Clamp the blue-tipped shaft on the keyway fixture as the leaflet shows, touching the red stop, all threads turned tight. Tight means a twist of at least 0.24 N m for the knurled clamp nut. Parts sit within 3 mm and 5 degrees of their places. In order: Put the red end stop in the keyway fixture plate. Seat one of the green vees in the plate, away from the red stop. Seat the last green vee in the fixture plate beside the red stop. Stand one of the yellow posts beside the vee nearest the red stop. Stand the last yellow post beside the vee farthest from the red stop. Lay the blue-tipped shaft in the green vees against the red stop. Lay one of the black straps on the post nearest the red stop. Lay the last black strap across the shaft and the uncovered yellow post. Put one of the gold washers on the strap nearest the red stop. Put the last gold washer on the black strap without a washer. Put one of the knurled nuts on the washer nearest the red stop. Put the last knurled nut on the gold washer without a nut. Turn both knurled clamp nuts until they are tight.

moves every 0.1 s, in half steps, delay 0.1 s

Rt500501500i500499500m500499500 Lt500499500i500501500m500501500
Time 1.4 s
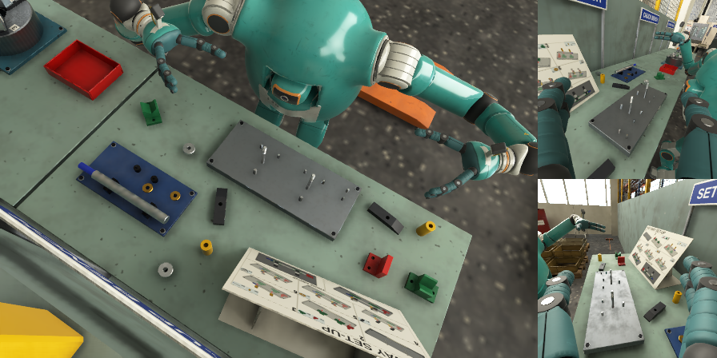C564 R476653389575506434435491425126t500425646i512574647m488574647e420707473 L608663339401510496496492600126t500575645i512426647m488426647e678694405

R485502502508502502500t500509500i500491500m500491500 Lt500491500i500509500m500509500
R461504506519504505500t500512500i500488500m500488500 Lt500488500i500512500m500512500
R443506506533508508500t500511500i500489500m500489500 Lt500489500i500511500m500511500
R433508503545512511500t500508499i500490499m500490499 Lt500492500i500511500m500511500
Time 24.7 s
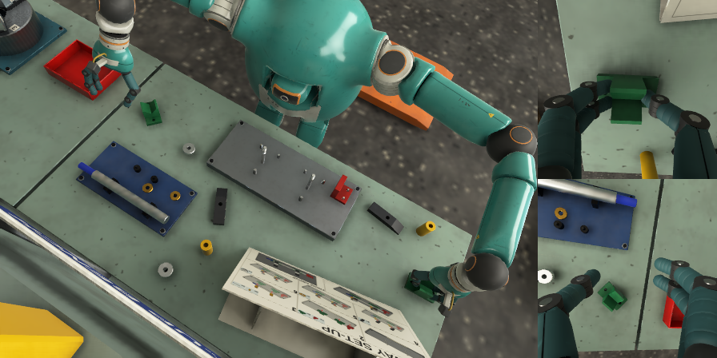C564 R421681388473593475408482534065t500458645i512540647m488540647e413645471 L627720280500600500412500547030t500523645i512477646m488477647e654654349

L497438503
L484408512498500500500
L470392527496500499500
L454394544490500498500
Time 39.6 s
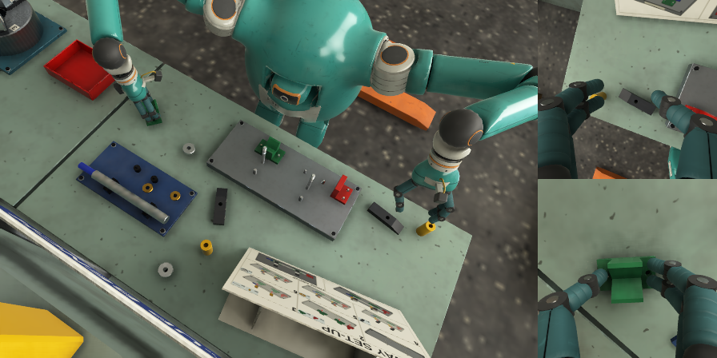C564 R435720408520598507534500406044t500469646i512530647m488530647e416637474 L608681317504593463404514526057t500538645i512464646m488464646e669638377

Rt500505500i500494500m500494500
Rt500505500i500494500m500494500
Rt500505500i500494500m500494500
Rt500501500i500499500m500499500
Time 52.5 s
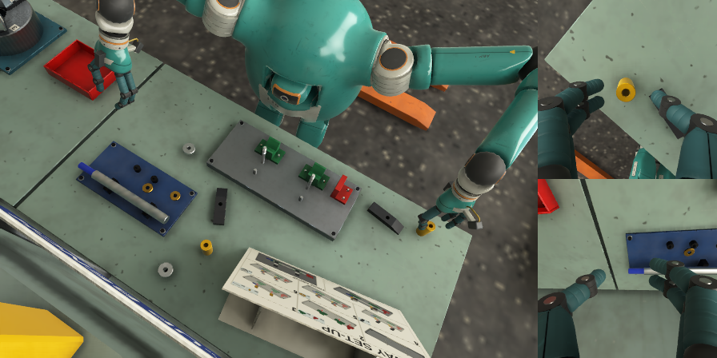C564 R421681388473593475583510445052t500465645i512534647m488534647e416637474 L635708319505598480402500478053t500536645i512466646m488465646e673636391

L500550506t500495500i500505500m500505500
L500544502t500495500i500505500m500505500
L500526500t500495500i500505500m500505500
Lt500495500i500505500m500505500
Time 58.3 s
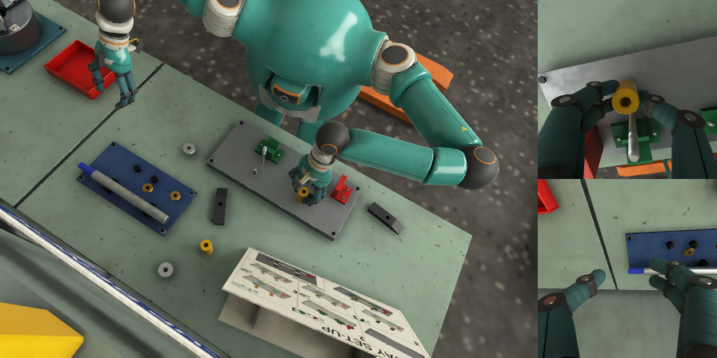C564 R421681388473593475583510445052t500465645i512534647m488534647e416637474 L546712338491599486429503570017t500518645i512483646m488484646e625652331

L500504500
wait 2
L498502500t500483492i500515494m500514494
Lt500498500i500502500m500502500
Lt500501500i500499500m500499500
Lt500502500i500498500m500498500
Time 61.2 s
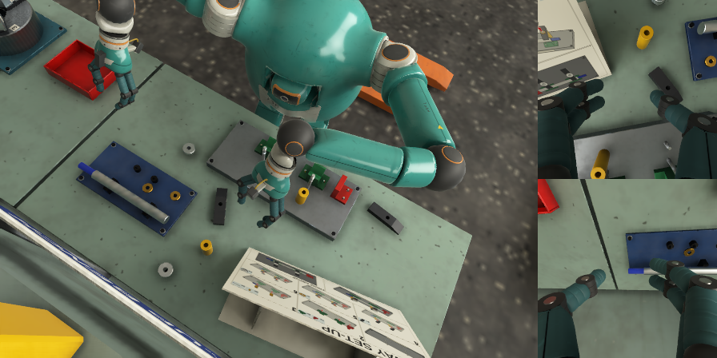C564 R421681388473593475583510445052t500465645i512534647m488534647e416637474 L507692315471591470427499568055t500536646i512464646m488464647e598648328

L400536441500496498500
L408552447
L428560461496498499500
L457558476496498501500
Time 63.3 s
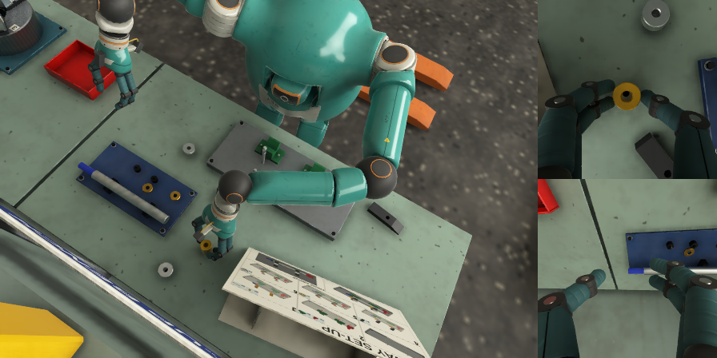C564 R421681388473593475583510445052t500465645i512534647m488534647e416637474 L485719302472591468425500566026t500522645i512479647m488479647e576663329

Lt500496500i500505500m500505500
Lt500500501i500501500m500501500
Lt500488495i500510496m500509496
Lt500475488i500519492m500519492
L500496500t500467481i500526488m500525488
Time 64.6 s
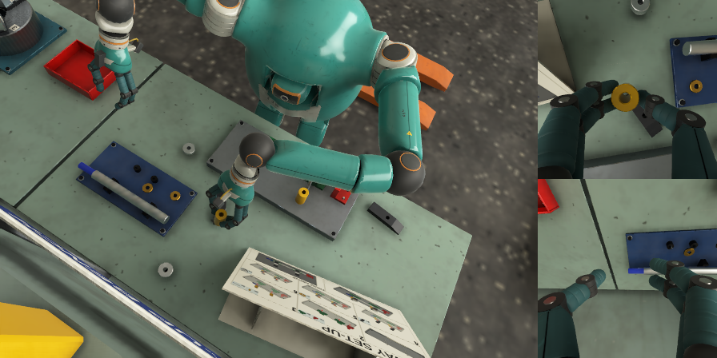C564 R421681388473593475583510445052t500465645i512534647m488534647e416637474 L496701323467590472422490562018t500517644i512482646m488483646e590652327

L555484601508488494500
L553490600502486484500
L549500599497486479500
L546510593494486476500e440468516
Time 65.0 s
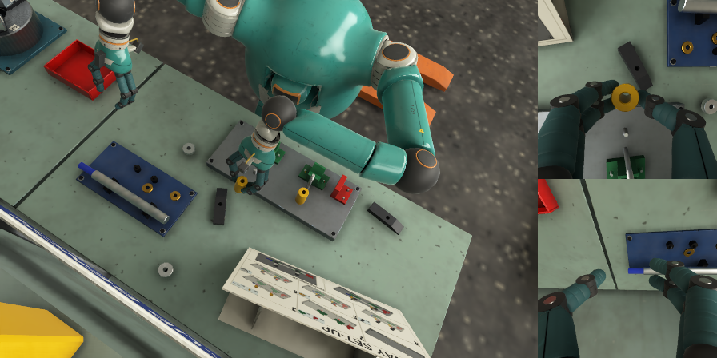C564 R421681388473593475583510445052t500465645i512534647m488534647e416637474 L507699344474593473416493554018t500517644i512482646m488483646e588647328

L534520569494490482500e449484512
L521526540498494491500e469502507
L510518517501498496500e487504503
L503506505
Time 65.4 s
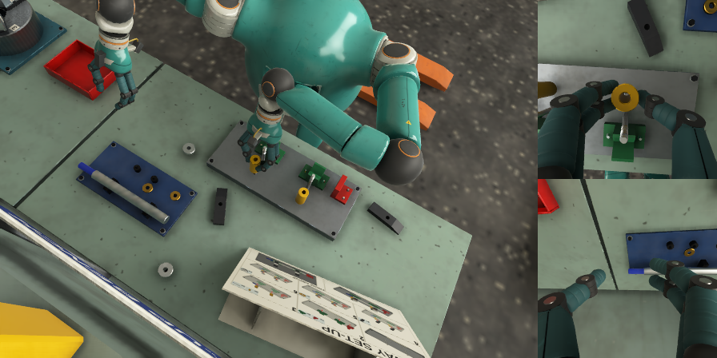C564 R421681388473593475583510445052t500465645i512534647m488534647e416637474 L514703357486594468413503549018t500517644i512482646m488483646e581646330

L500500502
hold
hold
L501504502498500501500
L500508506496500501500
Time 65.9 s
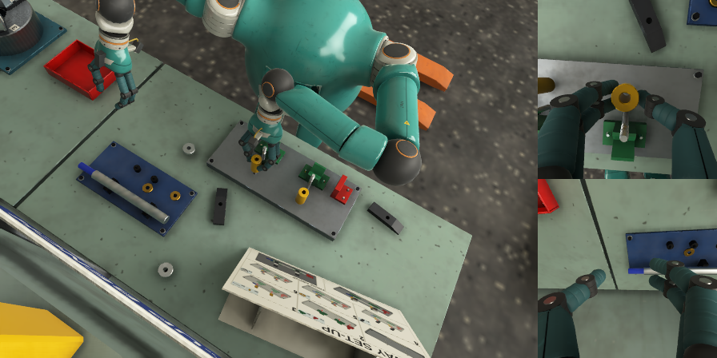C564 R421681388473593475583510445052t500465645i512534647m488534647e416637474 L514704357486594469413503549018t500517644i512482646m488483646e580646330

L500510506496500501500
L500508502
L500510500
L500510500
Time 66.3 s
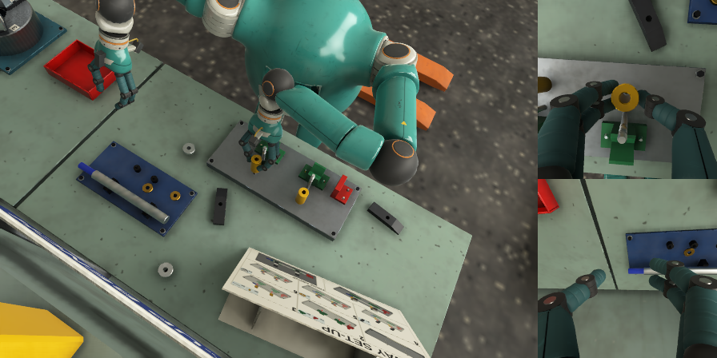C564 R421681388473593475583510445052t500465645i512534647m488534647e416637474 L514706358486593466413504549018t500517644i512482646m488483646e579647330

L500510500
L500510500
L500510500
L502510500
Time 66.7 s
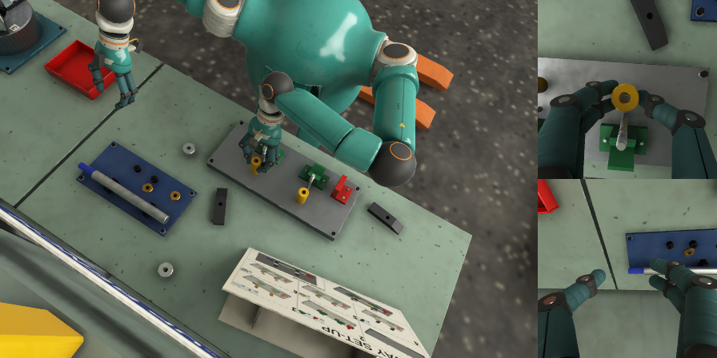C564 R421681388473593475583510445052t500465645i512534647m488534647e416637474 L514708358486593466413504549018t500517644i512482646m488483646e579649330

L500510500
L500510500
L500510500
L500510502
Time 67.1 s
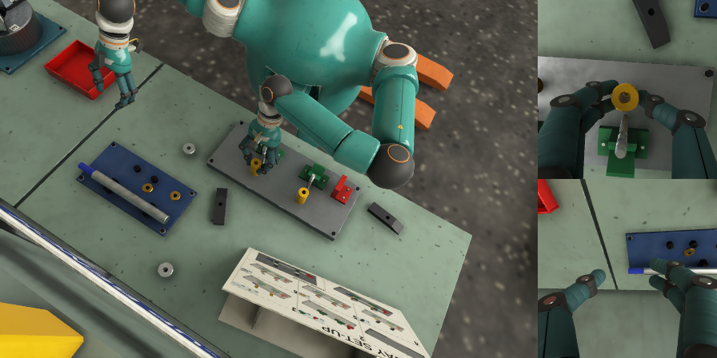C564 R421681388473593475583510445052t500465645i512534647m488534647e416637474 L514711358486593466413504549018t500517644i512482646m488483646e579650329

L500510502
L500510500
L500506500
Lt500471485i500527488
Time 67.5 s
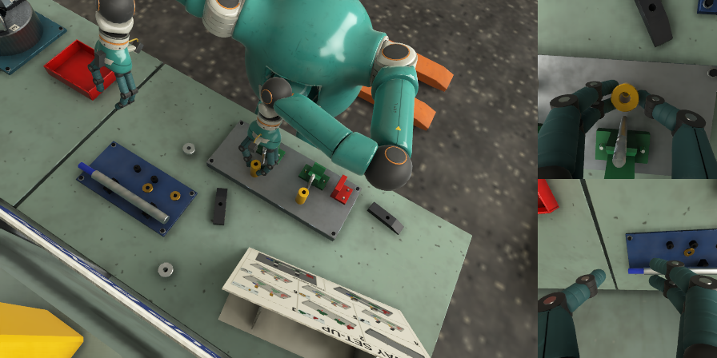C564 R421681388473593475583510445052t500465645i512534647m488534647e416637474 L514713358485593466413504549018t500517644i512482646m488483646e578651329

hold
hold
L500498500
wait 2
L500500500
R501498496498502500500t500504500i500496500m500495500 Lt500477489i500521491m500519492
R503498474495512495500i500496499m500496499 Lt500492497i500507498m500507498
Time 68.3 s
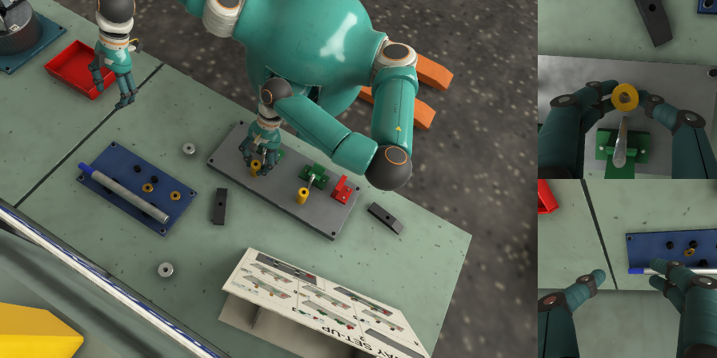C564 R421681388473593475583510445052t500465645i512534647m488534647e416637474 L514713358486593466413504549018t500517644i512482646m488483646e578651329

R507498450492522490500t500515497i500488498m500488498 Lt500501500i500499500m500499500
R509506432488534484500t500504499i500497499m500497499 Lt500502500i500498500m500498500
R511512424482542481500t500514497i500489498m500488498 L500498500t500503500i500497500m500497500
R511516426477548484500t500494502i500503501m500503501 L500476500t500503500i500496500m500497500
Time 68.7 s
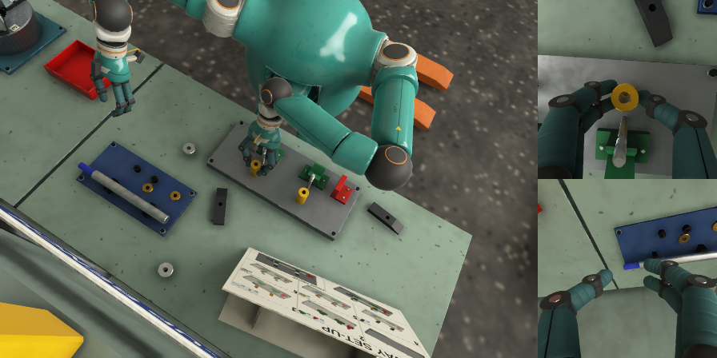C564 R423682377476593474571498429035t500475644i512526645m488526646e412639460 L514712358486593466413504549023t500520644i512480647m488481646e578651329

R512518431477550486500t500494502m500504501 L503450497t500514501i500487500m500486500
R510520437479550484500 L521426489502498500500t500516501i500485500m500483500
R510522438482550481500 L544416480502496500500m500486500
R510524438483550479500 L568422470505496505500
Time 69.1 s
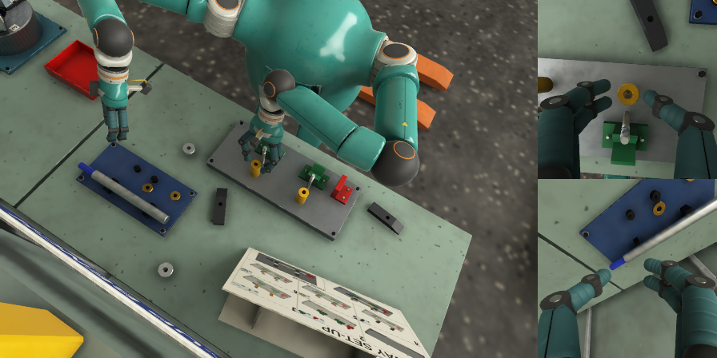C564 R425686362477592468540479411041t500470646i512528646m488528646e410643447 L517700356485593467412503548049t500533645i512467647m488468647e586643329

R509526442483548479500 L584436462508496508500t500503500
R508528444483548477500e501512457 L594448456510496511500e655488507
R508530444486546474500 L598456457511496513500e665496526
R507532448492542467500 L598462455506494508500e652492541
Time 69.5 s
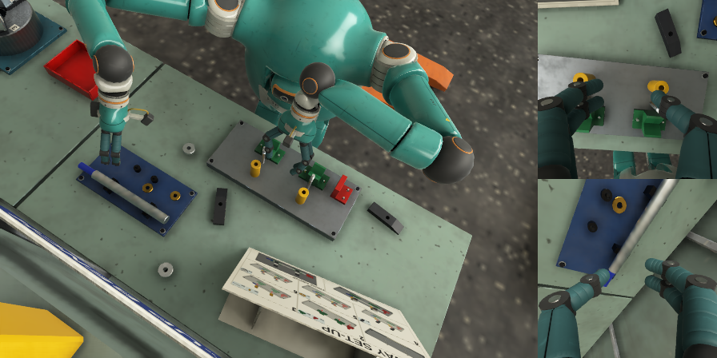C564 R427692350480592466501465406042t500470646i512529646m488529646e410646437 L535687349479594472411494546057t500538645i512464647m488463646e617640332

R506538454498538458500 L601464454500492500500e628494549
R503540455499536456500 L599464453496490493500e606492552
R502554459500534461500 L601474454495488488500e595492557
R501552471501526473500 L601476454495488488500
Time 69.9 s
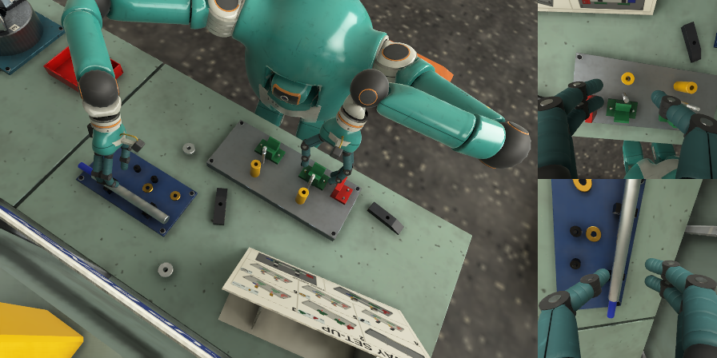C564 R429701340498595468465469412042t500470646i512529646m488529646e411652430 L557680339481594471409494540057t500538645i512463647m488463646e642638344

R502542484500518484500 L600476456495490488500
R501526494498510491500 L603482454495490486500
R500510498499504498500 L603486454494488484500
L601492454496488484500
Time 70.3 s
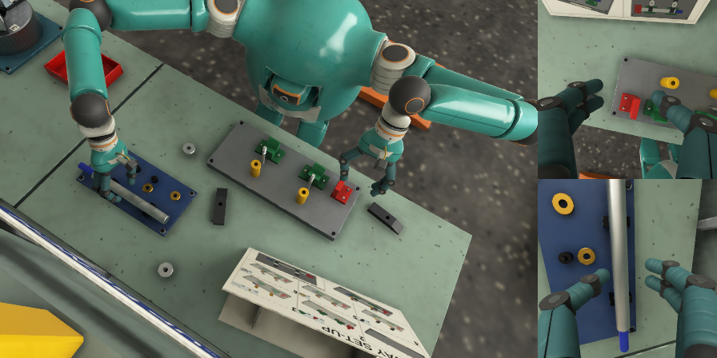C564 R430708336505594467451474417042t500470646i512529646m488529646e410655429 L579675329492594466406504533057t500538645i512463647m488463646e657638358

L603498454497490487500
L601512454496492491500
L591524459498494493500
L561534472
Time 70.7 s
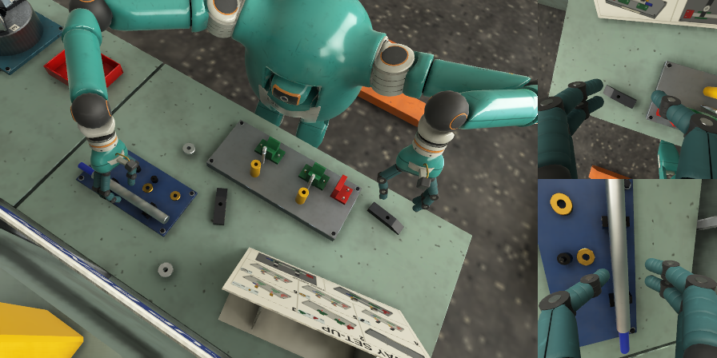C564 R430708336505594467451474417042t500470646i512529646m488529646e410655429 L601676320502593464404512526057t500538645i512463647m488463646e667637373

L533536486
L512524495498498500500
hold
hold
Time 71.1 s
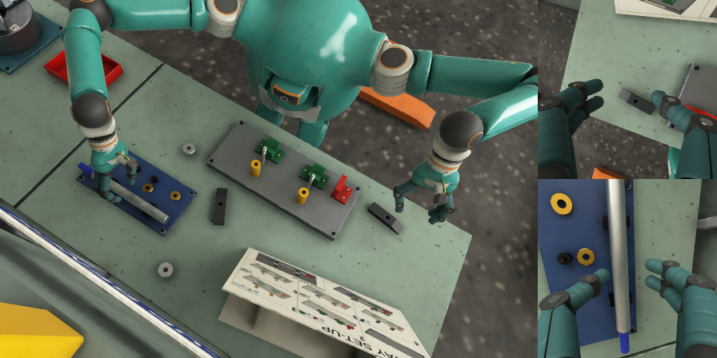C564 R429708336505594467451474417042t500470646i512529646m488529646e410655429 L608682317504593464404514525057t500538645i512463647m488463646e669637378

hold
R497516503t500505500i500495500m500495500
R495530505500502498500
R493540504t500505500
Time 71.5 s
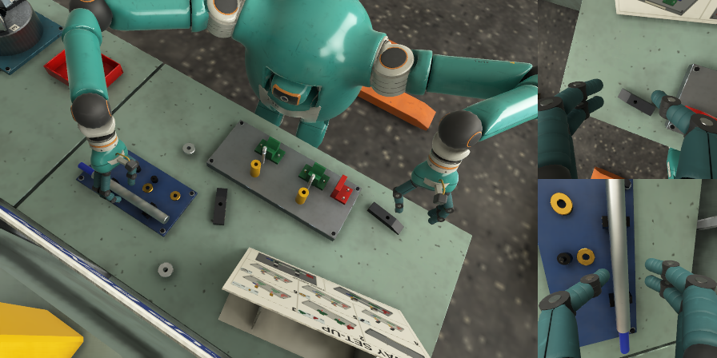C564 R429710337505594468451474417038t500472646i512527646m488527646e410656429 L608682317504593464404514525057t500538645i512463647m488463646e669637377

R496538501t500505500i500495500m500495500
R500536502t500505500i500495500m500496500
R500528500t500505500m500496500
R500516500t500501500i500495500m500496500
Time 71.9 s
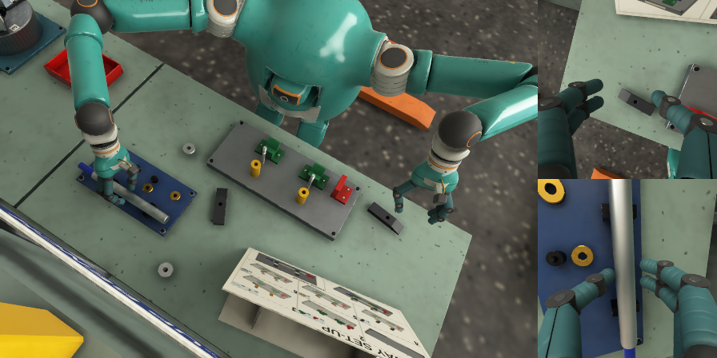C564 R428718337505594468450474417027t500478646i512521646m488522646e410659429 L608682317504593464404514525057t500538645i512463647m488463646e669637377

Rt500499500i500496500m500496500
Ri500495500m500496500
Ri500501500m500496500
Ri500501500m500495500
Rt500502500i500498500m500499500
Rt500514495i500488496m500491496
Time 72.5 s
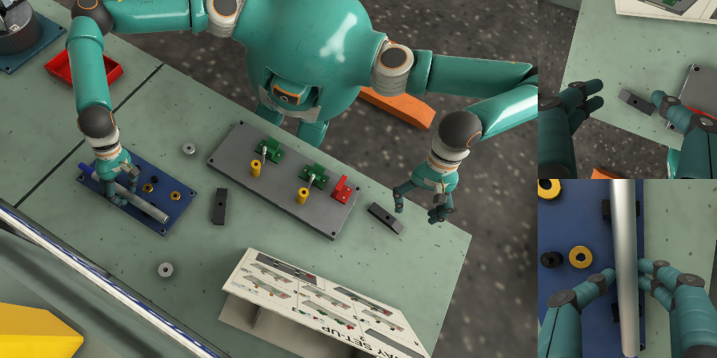C564 R428719337505594468450474417024t500478646i512519647m488517647e410659429 L608682317504593464404514525057t500538645i512463647m488463646e669637377

Rt500526488i500479491m500481491
R500496500t500532482i500473487m500475487
R500470502t500530483m500476488e502480500
R505440503i500473488m500476489
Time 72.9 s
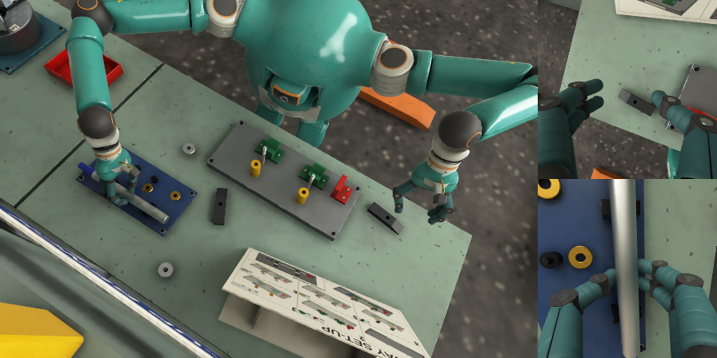C564 R428720337505595468450475417017t500482644i512517646m488515646e410658429 L608682317504593464404514525057t500538645i512463647m488463646e669637377

R525410506497500503500i500474488
R552402515499500504500
R579410520498502508500
R597430525497502512500 L502500500
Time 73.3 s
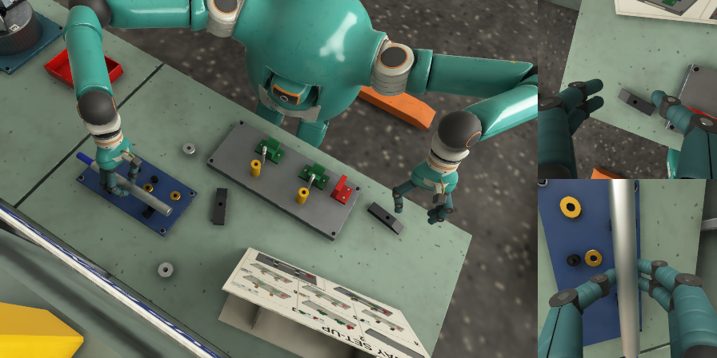C564 R435703339503594467451473417016t500482644i512516646m488515646e411651429 L608682317504593464404514525057t500538645i512463647m488463646e669636377

R608450528495502513500
R608458528492502514500
R610466528494502509500e518480453
R610470528495500503500e524480446
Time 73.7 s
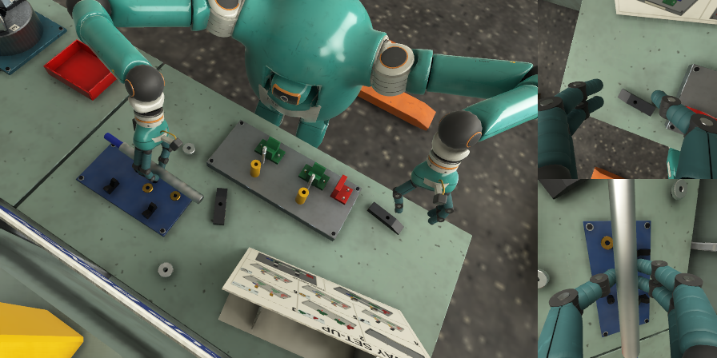C564 R458693345493593463453465419016t500482644i512516646m488514646e414647422 L608682317504593464404514525057t500538645i512463647m488463646e669637377

R612474529499500496500e525482444
R612476529501498490500e529484443
R610482528502498486500e531488444
R612484529502496486500e536488441
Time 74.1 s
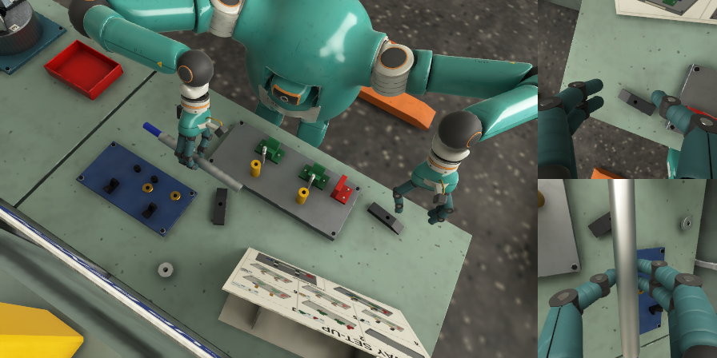C564 R482689351497592462452465420016t500482644i512516646m488514646e421644409 L608682317504593464404514525057t500538645i512463647m488463646e669637377

R610490528502498486500e546492435
R612492529503498486500e555490432
R612498529504498491500e567488426
R612504529505498495500e580486423
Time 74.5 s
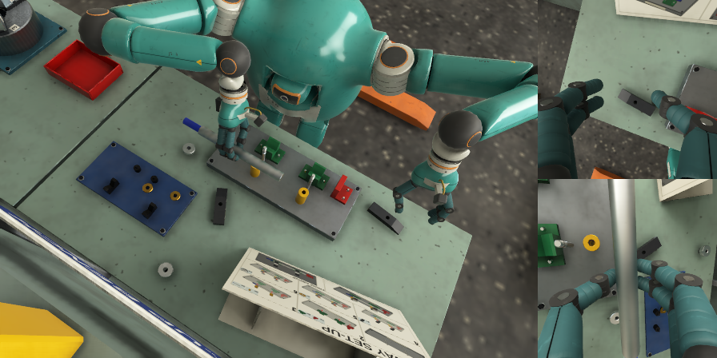C564 R506688357506593464450472418016t500482644i512516646m488514646e432642394 L608682317504593464404514525057t500538645i512463647m488463646e669637377

R612512529506500500500e596482424
R609520526506500501500e605486430
R601536526503500503500e603500438
R583552521e589516451
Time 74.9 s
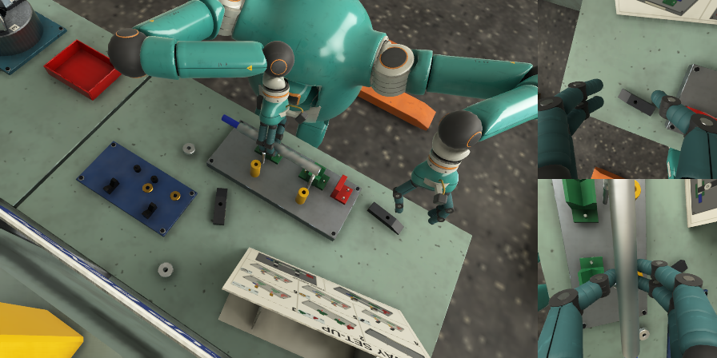C564 R530693363506594468450475417016t500482644i512516646m488514646e454641379 L608682317504593464404514525057t500538645i512463647m488463646e669637377

R552552513e559520470
R523544508500500500500e531524483
R507522504e508512494
hold
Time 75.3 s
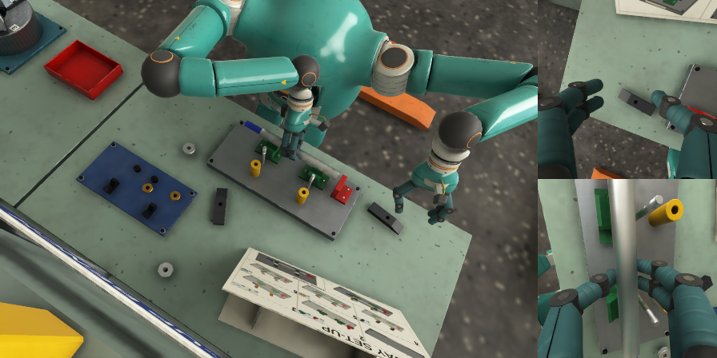C564 R540704366504595468451474417016t500482644i512516646m488514646e463645374 L608682317504593464404514525057t500538645i512463647m488463646e669637377

hold
hold
hold
R500498502
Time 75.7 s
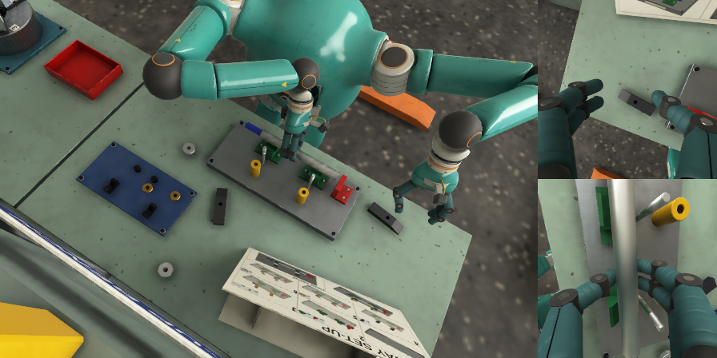C564 R540704366505594468451474417016t500482644i512516646m488514646e463645374 L608682317504593464404514525057t500538645i512463647m488463646e669637377

R501504504498500501500
R501506504
R500506502
R500506500
